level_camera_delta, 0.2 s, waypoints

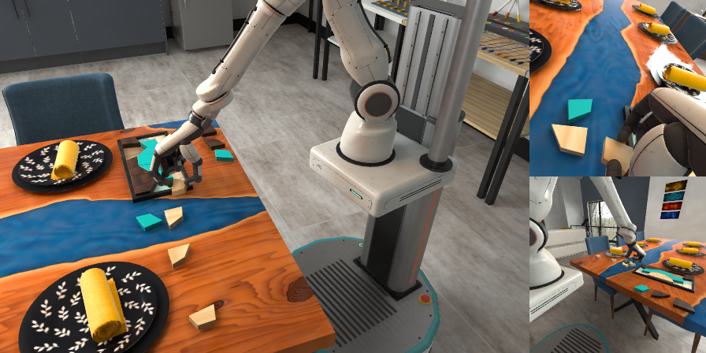R -247 746 1018, 8 97 -24, -100 8 -1, 18, tips 24 39 155, 24 92 157, 9 64 90, -15 60 80, -31 59 72. Base. Camera 798, 0 57 82, 100 0 0

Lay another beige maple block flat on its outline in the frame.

R485502555498477506485t501508497i501493497m500500500r500500500l501499501 B500500500
